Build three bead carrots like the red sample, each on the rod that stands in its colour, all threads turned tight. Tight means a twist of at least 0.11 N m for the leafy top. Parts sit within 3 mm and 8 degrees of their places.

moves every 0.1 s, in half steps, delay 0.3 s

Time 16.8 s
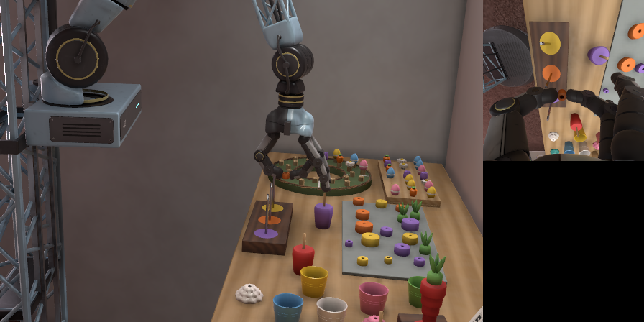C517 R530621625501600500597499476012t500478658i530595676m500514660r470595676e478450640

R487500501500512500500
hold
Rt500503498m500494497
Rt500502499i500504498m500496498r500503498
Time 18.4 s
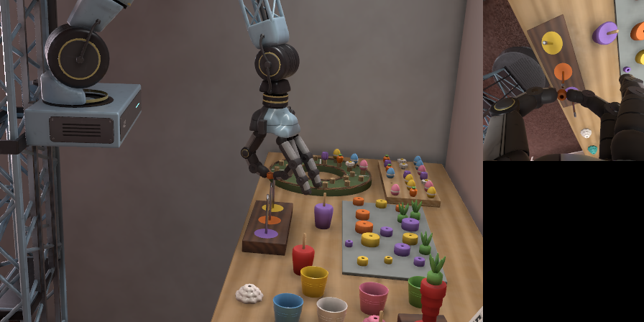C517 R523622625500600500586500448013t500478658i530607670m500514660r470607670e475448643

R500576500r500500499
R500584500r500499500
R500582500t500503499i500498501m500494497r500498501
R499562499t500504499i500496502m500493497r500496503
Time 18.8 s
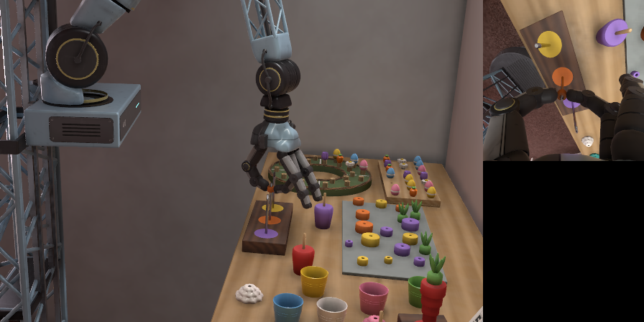C517 R523630625500600500586500448013t500478658i530607670m500514660r470607670e483454642

R500542500t500504498i500495503m500492496r500493504
R499518501t500505498i500494503r500492504
Rt500503498i500494503m500495497
Rt500503499i500499500m500496498r500501500
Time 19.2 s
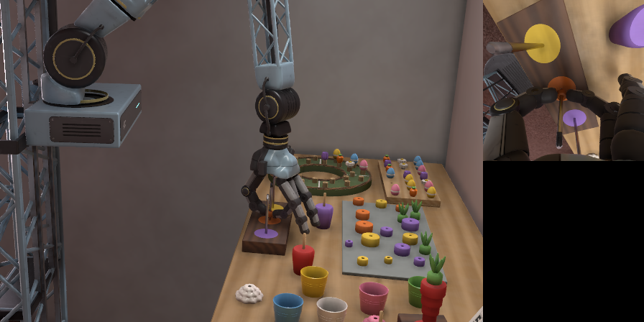C517 R523647625499600500586500448013t500478658i530604672m500514660r470605671e497465636

Ri500504498r500505498
Rt500502499i500504498m500497498r500504498
R500502500t500501500i500500501m500499500r500499500
Rt500499500i500497502m500499500r500496502
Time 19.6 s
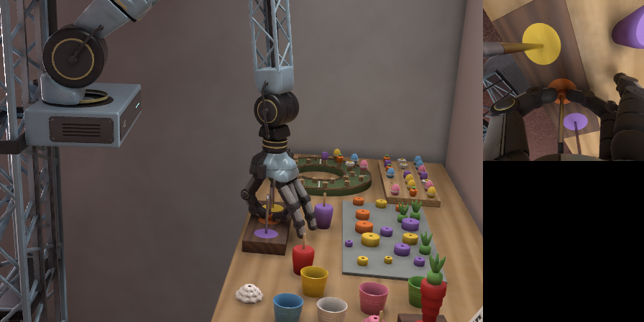C517 R523648625500600500586500448013t500478658i530599674m500514660r470599674e498466635

Rm500501500
Rt500499500
R499498499t500499500i500499500m500501500r500499500
R501494499t500496500m500503500
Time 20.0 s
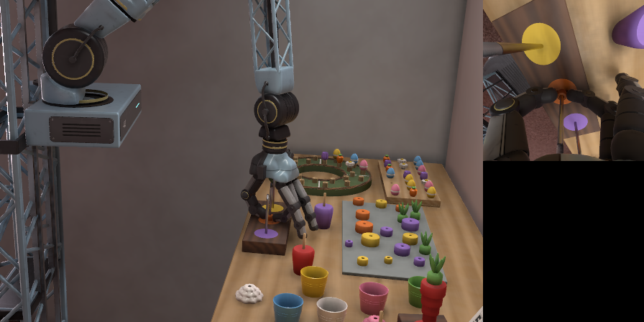C517 R523648625500600500586500448015t500477658i530601674m500515661r470600674e499467634

R503478500t500492499i500508495m500509499r500509495
R508458503500498500500t500491499i500516490m500512499r500516491
R521438511500494500500t500490501i500518488m500513500r500516490
R537428517500492500500t500490505i500516489m500512501r500515489
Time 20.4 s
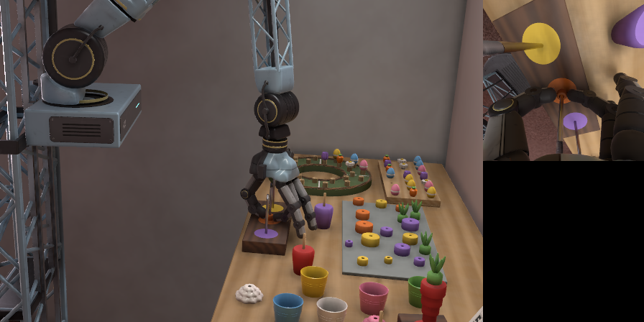C517 R523648625500600500586500448019t500475658i530599674m500517660r470598674e498466634

R562430527500488500500t500492505i500511492m500509502r500512491
R583442535499484501500t500496502i500507494m500506502r500509493
R603462544499480501500t500500499e499514558
R615480549500478500500i500502498e520530549
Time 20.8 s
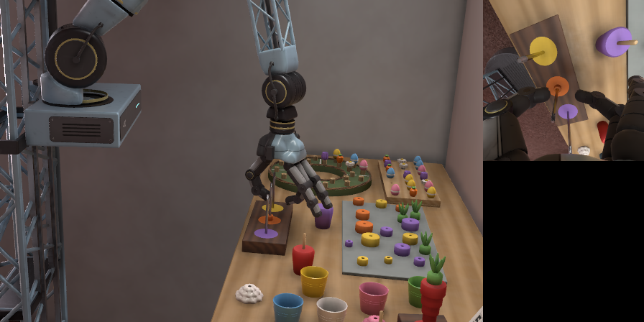C517 R529635627500600500588500452045t500464660i530620661m500532660r470617663e490459641

R621494549500476500500t500501499r500502498e535542538
R621502549500476500500
R622510551499476499500
R621514552500478497500
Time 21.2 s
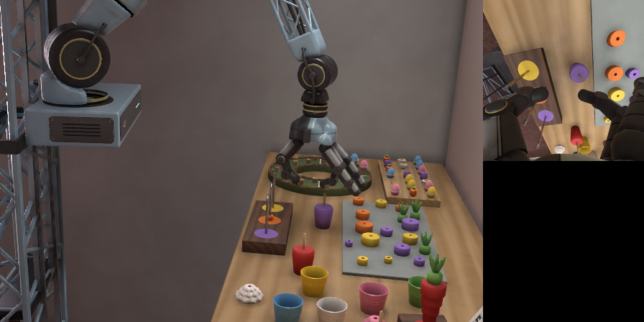C517 R547628635500600500593500463051t500462661i530624658m500536662r470622659e489460652

R621518552501478499500
R621522549501478499500
R619526551503478497500
R617530548502478496500
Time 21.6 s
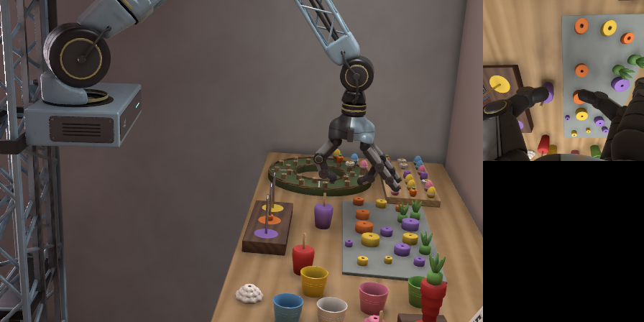C517 R572629645499600499598501479050t500462660i530625657m500536662r470622660e498472658

R607532543502480496500
R595536538500482497500e545588508
R571534530501486499500e534574504
R549528521501490499500e524556502
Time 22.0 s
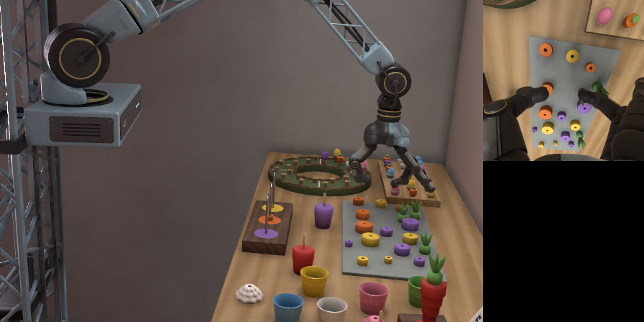C517 R599635656499600499600501497050t500462660i530625657m500536662r470622659e510489659

R528516510
R511508503502498496500
R503504500
hold
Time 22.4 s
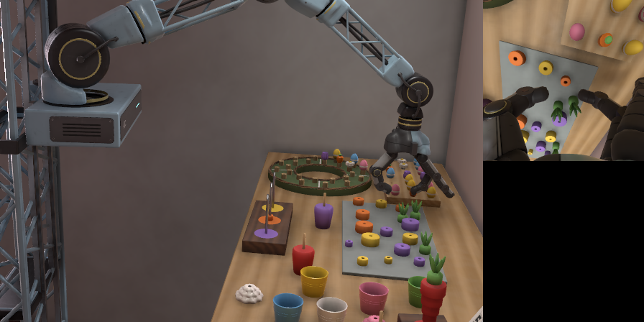C517 R612641662498600499600502506050t500462660i530625657m500536662r470622659e518505661

hold
hold
hold
R497512500t500501498m500498498
R496526501t500505498m500495498
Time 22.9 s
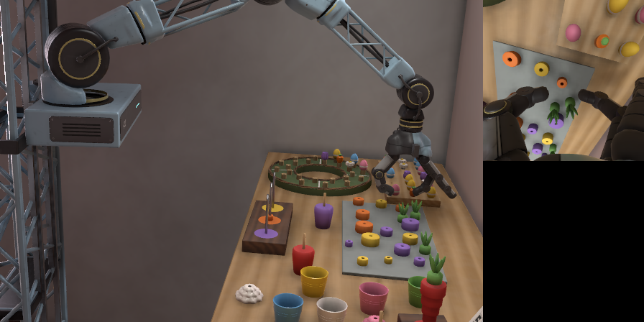C517 R613642662500600500600500507050t500462660i530625657m500536662r470622659e518506660

R496540501
R499542501m500496499
R499538501m500495500
R497532500m500495500
R500520500t500504500m500495500
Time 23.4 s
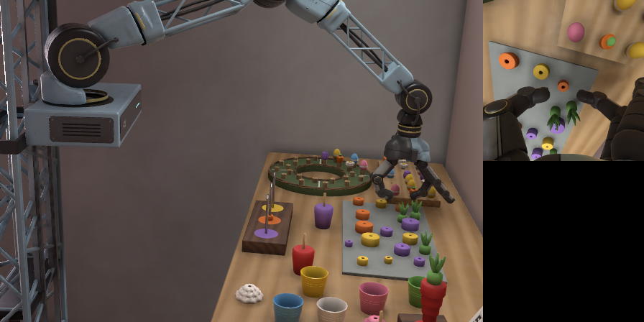C517 R612646662500600500600500507044t500465659i530625657m500532660r470622659e519509661

R500512500t500506500m500495500
Rm500495500
Rt500504500m500495500
Rt500503500m500495500
